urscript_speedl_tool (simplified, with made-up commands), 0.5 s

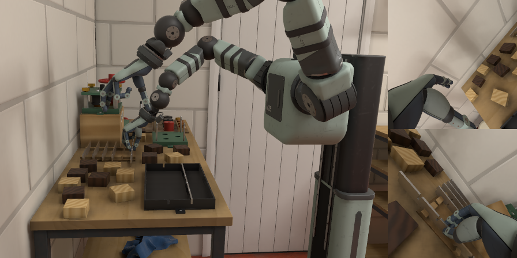R -211 373 1334, 0 100 1, -99 0 -12, 0, tips 13 33 104, 21 45 106, 6 45 105, -8 34 52. L -153 150 891, 0 100 0, 99 0 11, 81, tips 13 11 103, 20 -89 104, 6 -89 105, -8 -34 56. Base. Camera 404, 1 22 98, 100 -3 0

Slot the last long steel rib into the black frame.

right: speedl(in_tool([0.045, -0.016, -0.092, -0.01, 0.01, 0.00]), a=5)
right: rq_move(255)
right: set_thumb([0.000, 0.000, 0.000])
right: set_index([0.000, 0.000, 0.000])
right: set_middle([-0.001, -0.002, -0.001])
right: set_ring([0.000, 0.000, -0.003])
left: speedl(in_tool([0.001, 0.000, 0.000, 0.00, 0.00, 0.00]), a=5)
left: rq_move(0)
left: set_thumb([0.000, 0.000, 0.000])
left: set_index([0.000, 0.000, 0.000])
left: set_middle([0.000, 0.000, 0.000])
left: set_ring([0.000, 0.000, 0.000])
set_base([0.000, 0.000, 0.000])
